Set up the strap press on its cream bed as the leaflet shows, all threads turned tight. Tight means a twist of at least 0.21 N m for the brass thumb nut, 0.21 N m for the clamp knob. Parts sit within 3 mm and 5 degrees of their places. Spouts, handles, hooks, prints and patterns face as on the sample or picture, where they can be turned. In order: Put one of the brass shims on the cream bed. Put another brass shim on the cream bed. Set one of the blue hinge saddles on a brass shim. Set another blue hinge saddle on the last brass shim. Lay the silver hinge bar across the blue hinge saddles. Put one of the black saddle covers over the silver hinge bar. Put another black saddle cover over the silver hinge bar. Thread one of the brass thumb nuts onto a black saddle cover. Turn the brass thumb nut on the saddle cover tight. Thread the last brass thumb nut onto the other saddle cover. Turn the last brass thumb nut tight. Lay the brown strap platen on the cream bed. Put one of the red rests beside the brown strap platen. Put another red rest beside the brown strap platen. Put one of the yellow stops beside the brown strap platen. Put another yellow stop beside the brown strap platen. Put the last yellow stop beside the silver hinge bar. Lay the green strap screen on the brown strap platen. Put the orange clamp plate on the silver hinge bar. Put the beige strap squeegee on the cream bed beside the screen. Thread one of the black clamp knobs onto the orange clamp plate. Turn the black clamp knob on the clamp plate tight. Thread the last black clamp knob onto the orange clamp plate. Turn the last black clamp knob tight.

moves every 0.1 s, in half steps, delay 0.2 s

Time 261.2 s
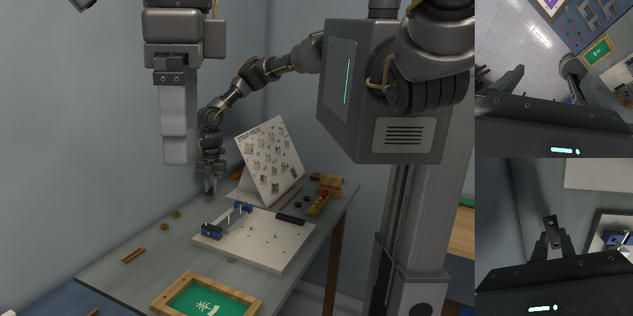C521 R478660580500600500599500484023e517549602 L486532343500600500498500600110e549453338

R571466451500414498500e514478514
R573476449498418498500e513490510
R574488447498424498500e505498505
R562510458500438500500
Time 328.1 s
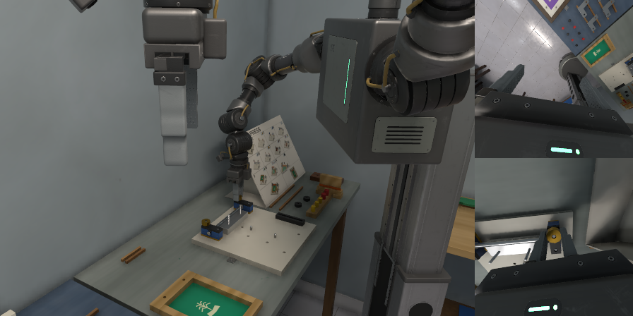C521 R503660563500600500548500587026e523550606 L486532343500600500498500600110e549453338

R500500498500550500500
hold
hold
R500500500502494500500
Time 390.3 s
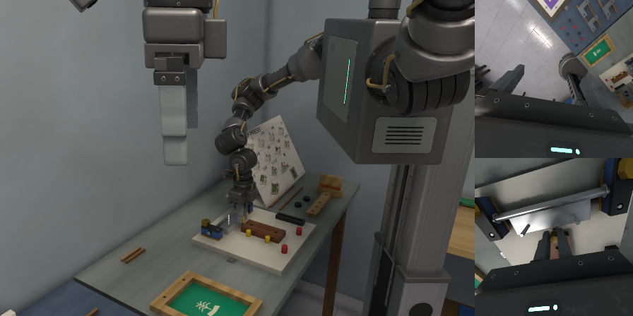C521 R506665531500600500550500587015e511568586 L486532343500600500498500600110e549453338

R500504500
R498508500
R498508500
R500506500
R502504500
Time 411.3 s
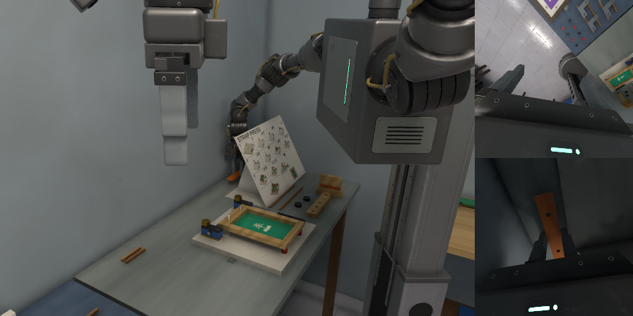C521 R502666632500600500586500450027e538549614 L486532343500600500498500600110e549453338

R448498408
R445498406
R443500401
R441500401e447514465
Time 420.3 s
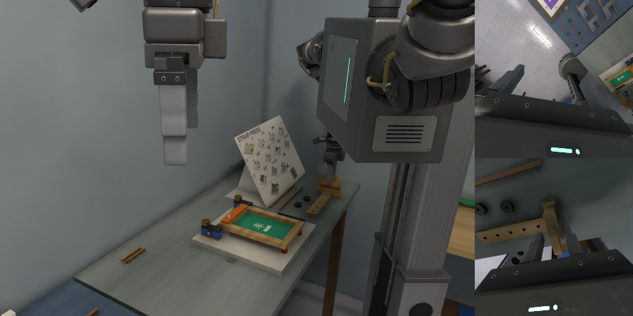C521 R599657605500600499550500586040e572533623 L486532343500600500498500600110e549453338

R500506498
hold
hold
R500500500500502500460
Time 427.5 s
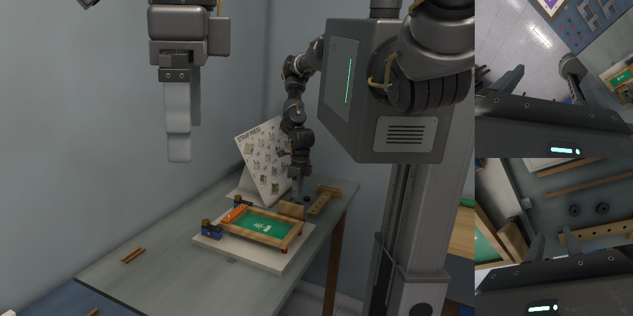C521 R558657565501600500550499586045e557549619 L487531343500600500498500600110e549453338

R516526539
R510516526
R506508513
hold
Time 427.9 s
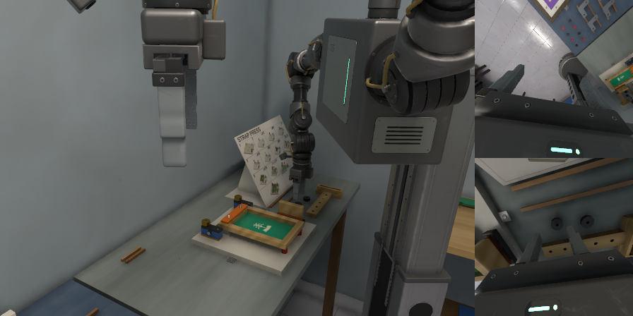C521 R562663576500600500551500586050e562545621 L486532343500600500498500600110e549453338

hold
hold
hold
R500508502
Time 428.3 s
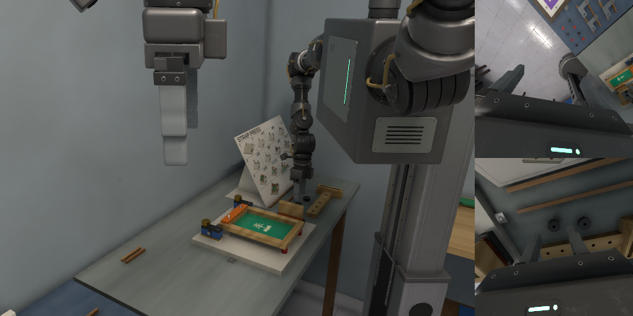C521 R562664577500600500551500586050e563545621 L486532343500600500498500600110e549453338

R500516502
R498526502
R498534500
R498534500
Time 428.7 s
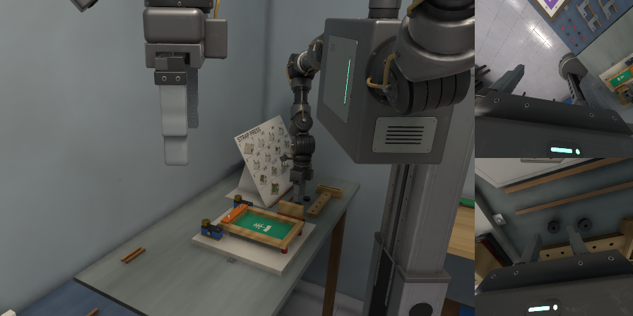C521 R562666577500600500551500586050e562546620 L486532343500600500498500600110e549453338

R500530500
R500522500
R500514500
hold
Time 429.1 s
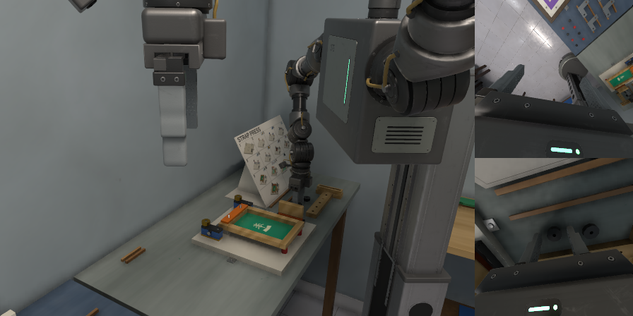C521 R562673577500600500551500586050e561552618 L486532343500600500498500600110e549453338

hold
R500500500500498500460
R500500500500498500460
R500500500500500500460
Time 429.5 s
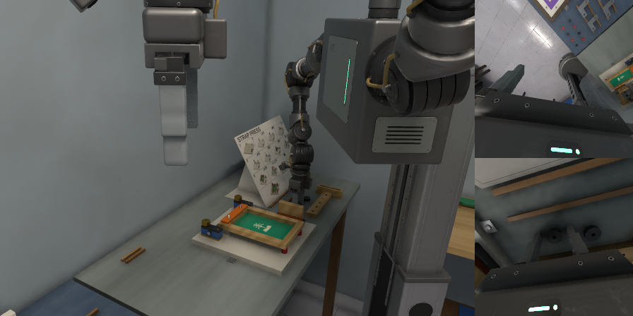C521 R562675577500600500550500586050e561553618 L486532343500600500498500600110e549453338

R500498500500500500469
hold
R500500500
hold
hold
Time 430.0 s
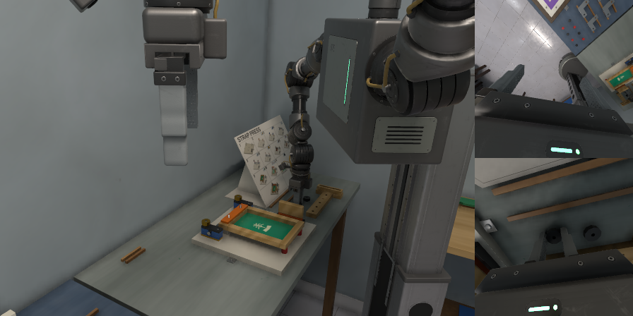C521 R562675577500600500550500587028e561553618 L486532343500600500498500600110e549453338

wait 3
R498484498500498500500
R491466492500492500500
R469450477500478500500
R446444457500464500500
R426446443500452500500e454498494
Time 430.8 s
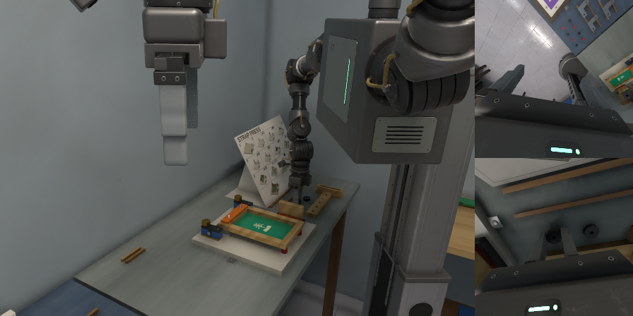C521 R560670576500600500546500589028e561551619 L486532343500600500498500600110e549453338

R412452433500442500500
R408460430500436500500
R406466430500432500500
R404472429502428498500
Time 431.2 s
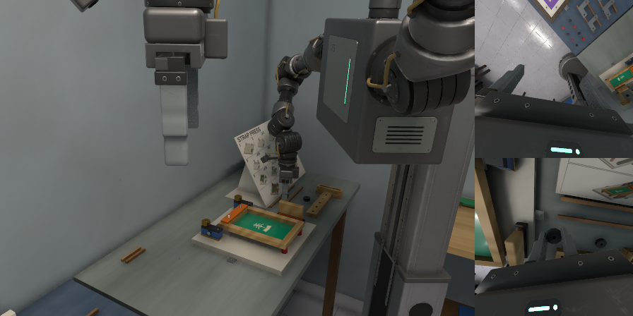C521 R544658563499600500509500600028e552550617 L486532343500600500498500600110e549453338

R406476430502428498500e379528435
R407478428502430500500e384516430
R405482427500432500500
R407488428500438498500
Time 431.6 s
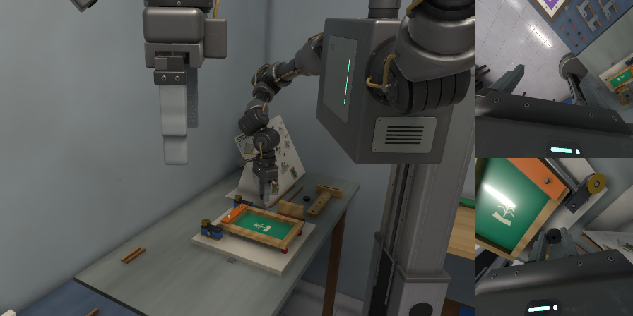C521 R523652547499600500456500590028e529557606 L486532343500600500498500600110e549453338

R412492431500446500500
R425498441500458500500
R437504451500468500500
R459510469500480502500
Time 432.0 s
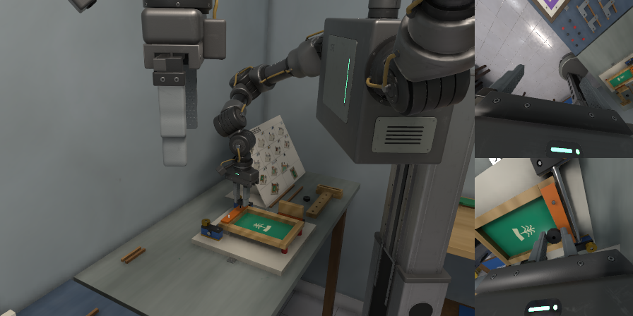C521 R503650531500600500421500562028e509559590 L486532343500600500498500600110e549453338

R479514482500488502500
R493510495
R498504500500498500500
hold
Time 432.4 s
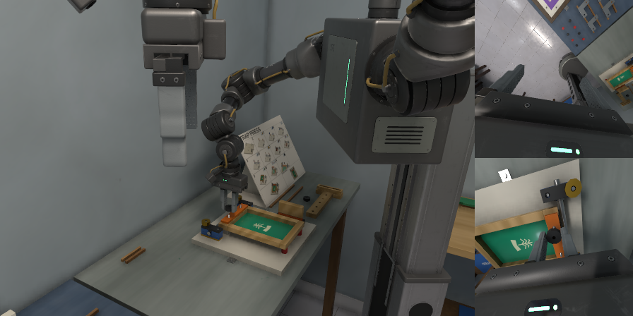C521 R495652525500600500413500550028e502560582 L486532343500600500498500600110e549453338

hold
hold
R500504500
R500508500
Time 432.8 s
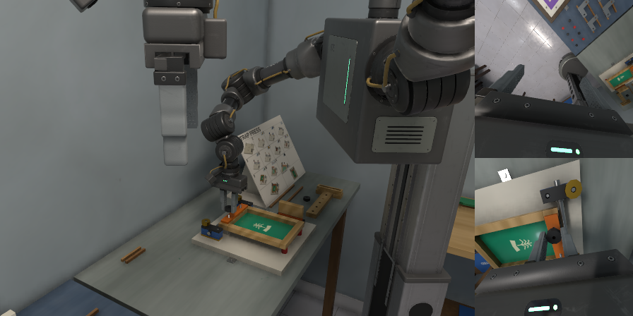C521 R495652525500600500413500550028e502560581 L486532343500600500498500600110e549453338

R500510500
R500510500
R500510500
R500508500
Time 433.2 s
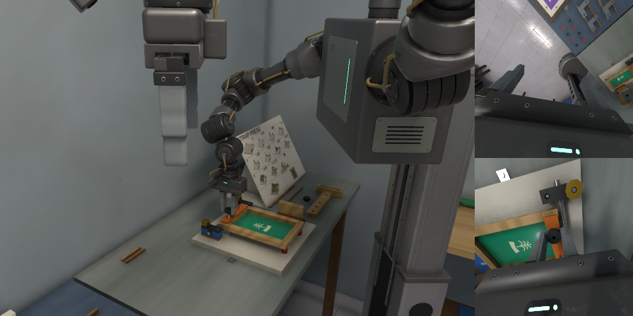C521 R495654525500600500413500550028e502561581 L486532343500600500498500600110e549453338

R500506500
R500506500
R500508500
R502510500
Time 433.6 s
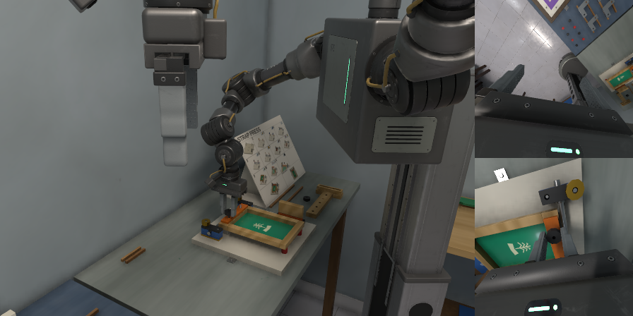C521 R495656525500600500413500550028e503562581 L486532343500600500498500600110e549453338

R502508500
hold
R500500500
hold
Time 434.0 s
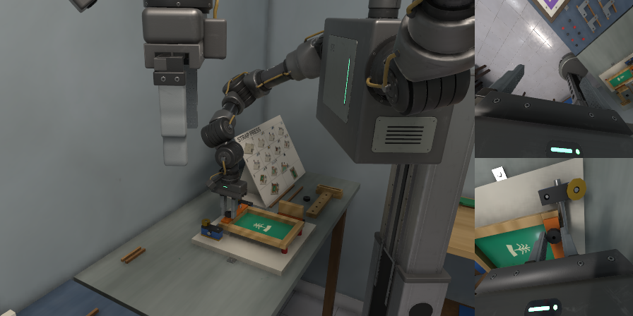C521 R495657525500600500413500550027e503563580 L486532343500600500498500600110e549453338

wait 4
R500500500500534500500
R500500500500570500500
R500500500500590500500
R500500500500600500500
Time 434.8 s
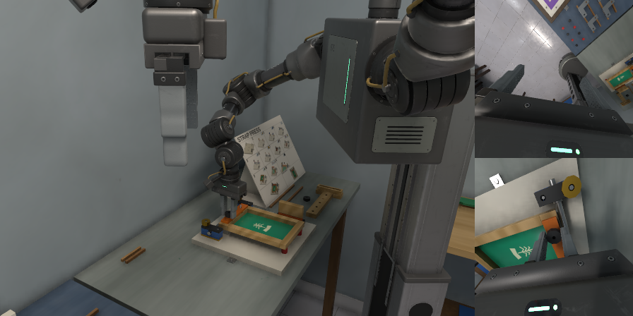C521 R495657525500600500424500565027e503564581 L486532343500600500498500600110e549453338

R500500500500606500500
R500500502500606500500e506506503
R500500502500608502500e496492501
R500500502500606500500
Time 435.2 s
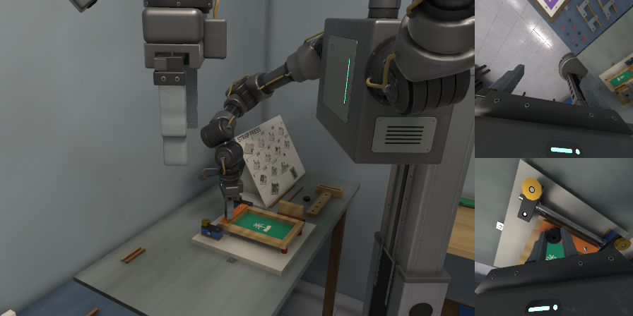C521 R495657525500600500489500599027e506567581 L486532343500600500498500600110e549453338

R500500500500606500500
R502500500500606500500e498498500
R502500500500606500500
R502500500500608500500e502502500
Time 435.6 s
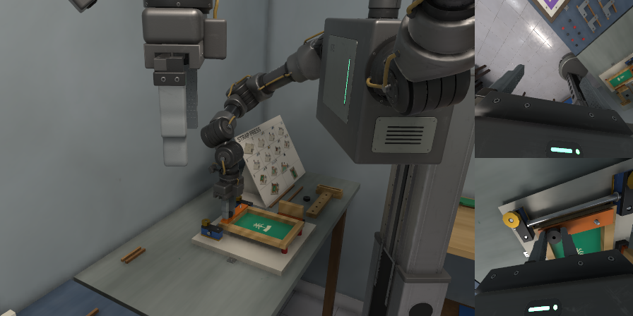C521 R495657526500600500564500577027e506567581 L486532343500600500498500600110e549453338

R502500500500608500500e496494499
R502500500500606500500
R502500500500606500500e502504500
R502500500500606500500e498498500
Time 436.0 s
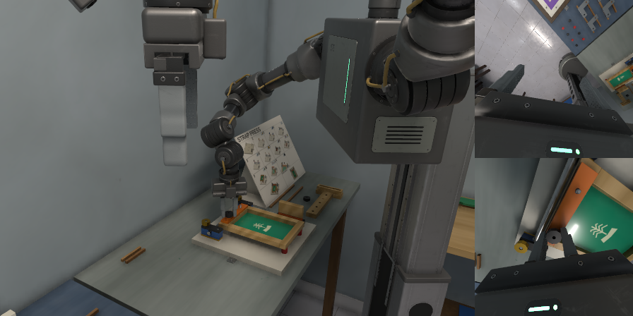C521 R495657526500600500600500507027e505566581 L486532343500600500498500600110e549453338

R502500498500606500500e494492499
R502500498500608500500
R502500498500608500500
R500500498500606500500
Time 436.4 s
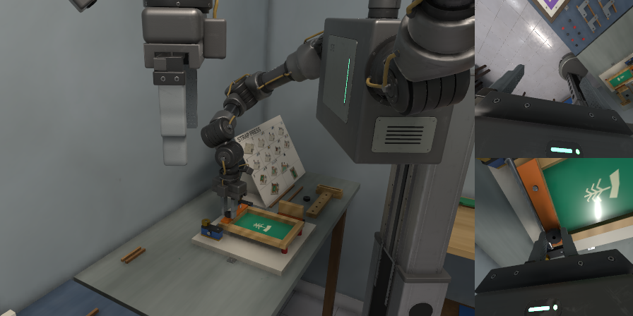C521 R495657526500600500574500433027e505566581 L486532343500600500498500600110e549453338

R500500498500596500500
R500500498500580500512
R500500500500548500500
R500500500500516500500
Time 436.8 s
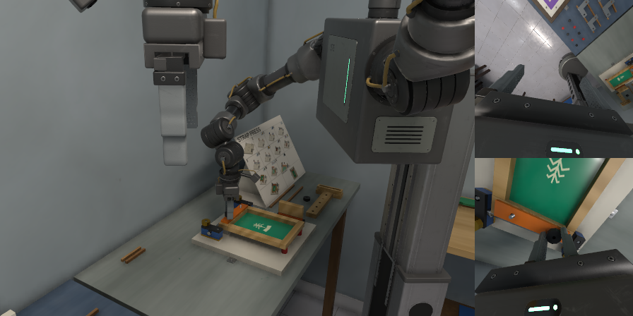C521 R495657525500600500508500400027e507569581 L486532343500600500498500600110e549453338

Re494494499
R500500500500494500500
R500500500500466500500
R500498500500432500500e482478497
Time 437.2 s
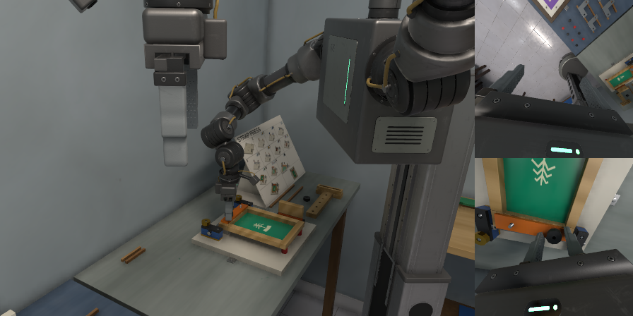C521 R495657525500600500494500400039e508569581 L486532343500600500498500600110e549453338

R500498500500410500500
R500498500500398500500e483476495
R502500500500394500500
R498500500500392500500
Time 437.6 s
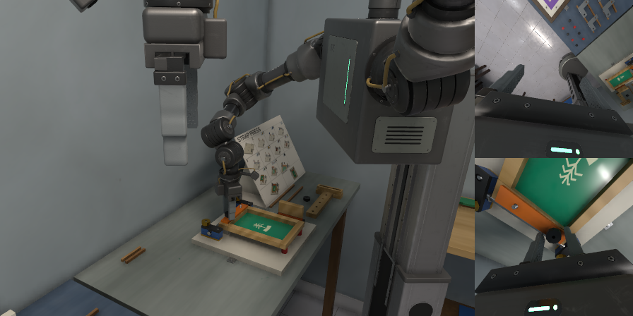C521 R495657525500600500546500411039e505566581 L486532343500600500498500600110e549453338

R500500500500392500500
R500498502500392500500e487484496
R502500502500392500500
R500498500500392500500
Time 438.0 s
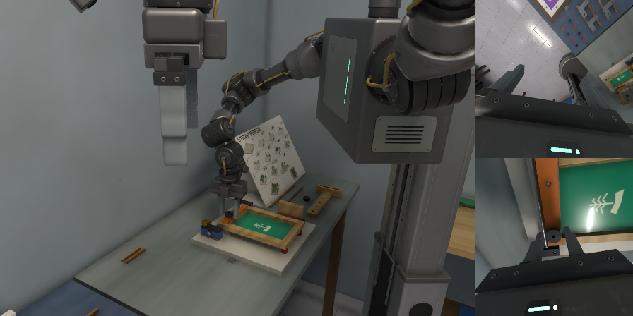C521 R495657525500600500596500473039e502562580 L486532343500600500498500600110e549453338

R500498498500392500500
R498500498500394500500
R500500500500392500500
R500498500500392500500
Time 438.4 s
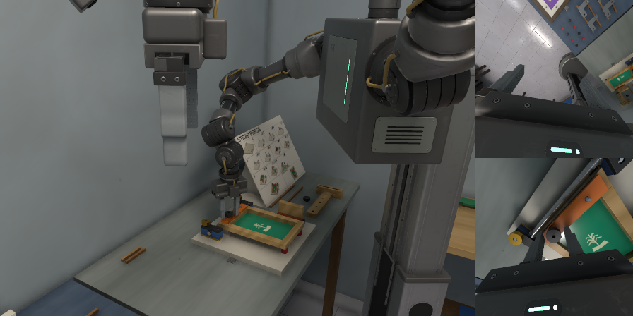C521 R495657525500600500586500551039e500559579 L486532343500600500498500600110e549453338

R500500500500392500500
R500500500500392500500
R500498502500392500500
R500498500500392500500e487480494
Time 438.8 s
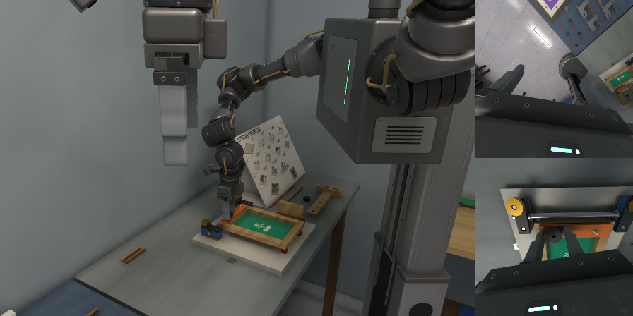C521 R495657525500600500521500598039e498557578 L486532343500600500498500600110e549453338

R502500500500392500500
R500500500500394500500
R500500500500392500500
R500498500500392500500e486480489
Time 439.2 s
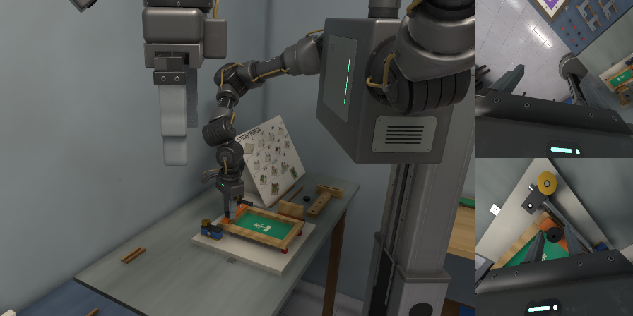C521 R495657525500600500443500582039e496554577 L486532343500600500498500600110e549453338

R500498500500392500500
R500500502500394500500
R500500500500402498500
R498498500500418498500
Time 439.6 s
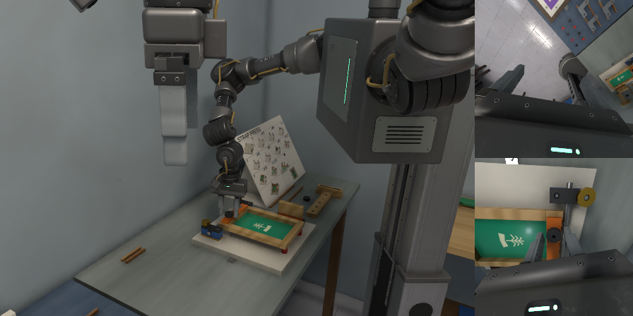C521 R495657525499600500401499516039e493550575 L486532343500600500498500600110e549453338

R500500500500452500500
hold
R502500500500498500500
hold
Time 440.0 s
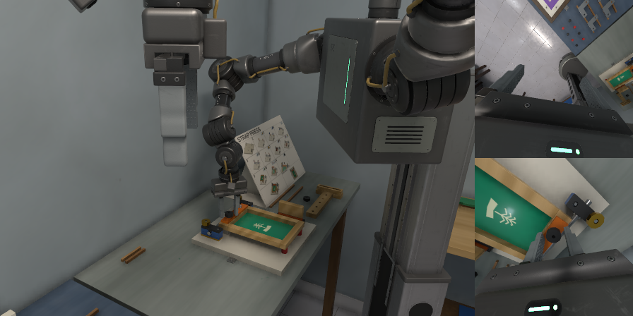C521 R495657525500600500406500467039e491548573 L486532343500600500498500600110e549453338

R500500500500500500461
hold
hold
hold
R500500500500506500500
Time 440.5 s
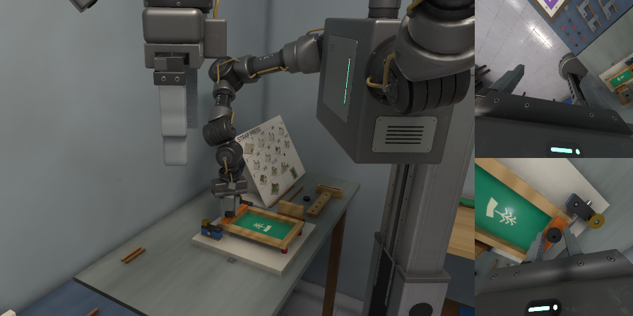C521 R495657525500600500406500467030e491548573 L486532343500600500498500600110e549453338

R500500500500534500500
R500500500500566500500
R500500500500590500500
R500500500500602500500
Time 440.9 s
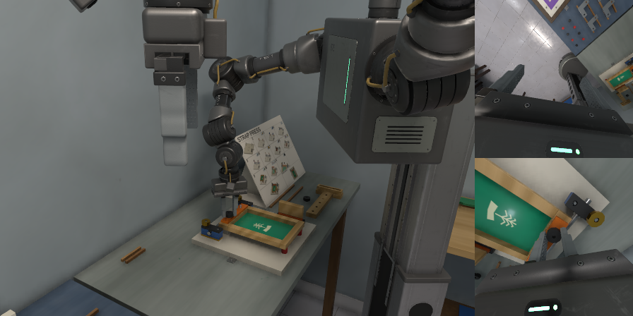C521 R495657525500600500403500477027e492548574 L486532343500600500498500600110e549453338

R500500500500608500500
R500500500500608500500
R500500500500608500500
R502500500500606500500
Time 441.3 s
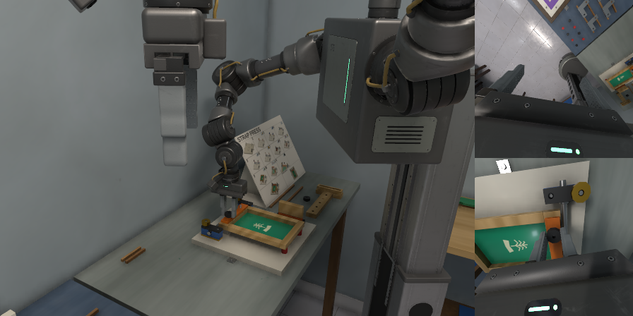C521 R495657525500600500413500549026e495552576 L486532343500600500498500600110e549453338

R502500500500608500500e509512506
R500500500500608500500
R500500500500608500500
R502500500500606500500
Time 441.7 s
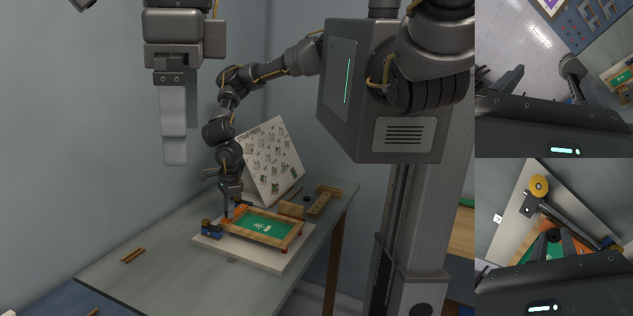C521 R495657525500600500476500597026e497556578 L486532343500600500498500600110e549453338

R502500500500606500500
R500500500500608500500e506510501
R500500498500608500500
R500500498500608500500
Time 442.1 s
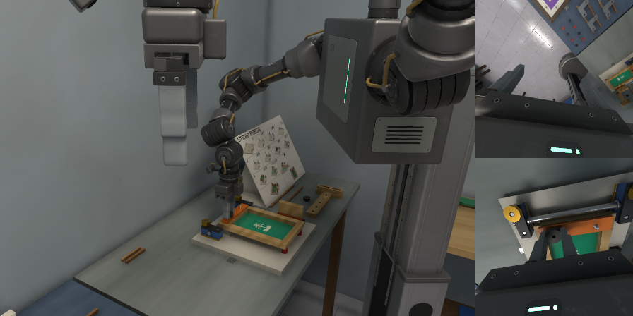C521 R495657526500600500554500584026e500559580 L486532343500600500498500600110e549453338

R500500498500608500500
R500500498500608500500
R500500498500608500500
R500500498500610500500e506508499
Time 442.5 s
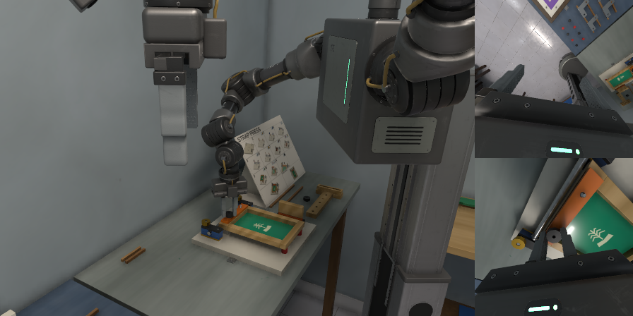C521 R495657526500600500598500519026e502562581 L486532343500600500498500600110e549453338

R500500498500608500500
R500500500500608500500
R500500500500606500500
R500500500500604500500
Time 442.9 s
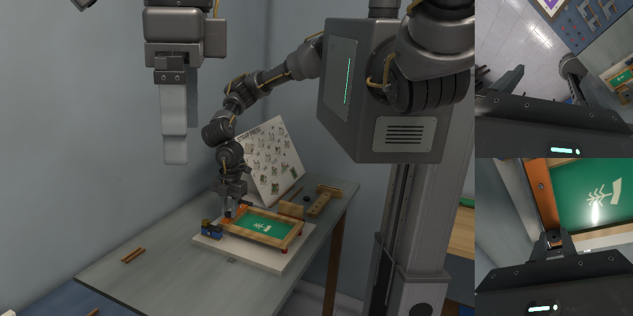C521 R495657525500600500580500440026e504565581 L486532343500600500498500600110e549453338

R500500500500596500500
R500500500500582500513e504506501
R500500500500548500500
R500500500500518500500
